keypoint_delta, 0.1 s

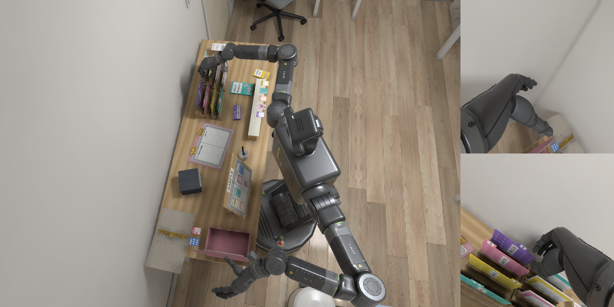R -219 1464 1127, -19 98 -4, -98 -19 3, 18, tips 15 30 124, 21 63 125, 4 64 125, -12 64 122, -28 66 109. L -105 1238 66, -76 58 30, 35 -2 94, 96, tips 15 12 123, 21 -106 124, 4 -106 125, -13 -107 122, -28 -104 102. Base. Camera 1705, -5 91 40, 100 6 0

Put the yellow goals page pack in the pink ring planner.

R510511558498500503490496507t500500500i500500500m500500499r500500500l500500500 L500500500499500501500500501 B500500500
